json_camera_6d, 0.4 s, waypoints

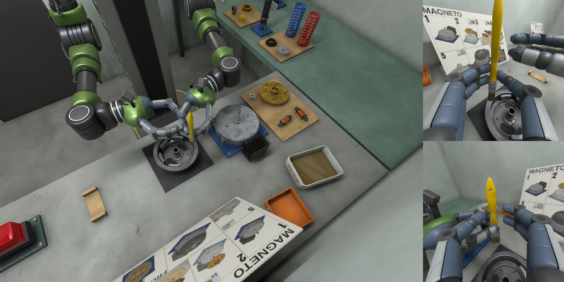R -91 -50 551, 96 27 -10, -29 86 -41, 29, tips 0 -23 145, 12 23 146, -12 24 146. L -54 -29 591, -19 91 -35, -98 -18 8, 5, tips 0 11 145, 12 -11 146, -12 -12 146. Base. Camera 665, 1 -49 -87
{"right": {"position": [-0.091, -0.050, 0.551], "rotation": [0.025, -0.425, -0.905, -0.287, 0.864, -0.414], "gripper": 0.029, "thumb": [0.000, -0.023, 0.145], "index": [0.012, 0.023, 0.146], "middle": [-0.012, 0.024, 0.146]}, "left": {"position": [-0.054, -0.029, 0.591], "rotation": [-0.012, -0.364, -0.931, -0.981, -0.176, 0.081], "gripper": 0.005, "thumb": [0.000, 0.011, 0.145], "index": [0.012, -0.011, 0.146], "middle": [-0.012, -0.012, 0.146]}, "base": [0.000, 0.000, 0.000]}

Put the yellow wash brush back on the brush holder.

{"right": {"position": [-0.058, -0.042, 0.550], "rotation": [0.029, -0.420, -0.907, -0.283, 0.867, -0.411], "gripper": 0.017, "thumb": [0.000, -0.018, 0.145], "index": [0.012, 0.016, 0.146], "middle": [-0.012, 0.015, 0.146]}, "left": {"position": [-0.054, -0.029, 0.591], "rotation": [-0.011, -0.363, -0.932, -0.981, -0.178, 0.081], "gripper": 0.000, "thumb": [0.000, -0.008, 0.136], "index": [0.012, 0.008, 0.136], "middle": [-0.012, 0.006, 0.138]}, "base": [0.000, 0.000, 0.000]}
